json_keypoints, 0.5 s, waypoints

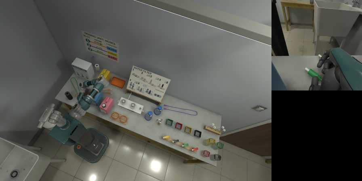R 214 -319 18, -48 18 -86, 26 96 6, 13, tips 17 27 106, 17 67 108, 6 43 75, -10 40 66, -22 39 60. Base. Camera -491 28 1631, 15 -44 -88, -87 -48 9
{"arm": {"points": [271.4, -340.5, 121.1, 209.8, -334.8, 17.0, 218.5, -303.0, 18.8], "thumb": [17.2, 27.3, 106.4], "index": [17.3, 67.2, 107.7], "middle": [6.1, 43.3, 74.5], "ring": [-9.9, 40.0, 66.2], "little": [-21.5, 39.1, 59.8]}, "base": [0.0, 0.0, 0.000]}

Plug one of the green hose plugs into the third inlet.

{"arm": {"points": [265.9, -338.1, 92.9, 204.2, -332.4, -11.2, 213.1, -300.1, -9.3], "thumb": [17.2, 27.1, 106.5], "index": [16.7, 67.1, 107.8], "middle": [6.1, 43.3, 74.6], "ring": [-10.0, 40.0, 66.2], "little": [-20.4, 39.1, 59.5]}}
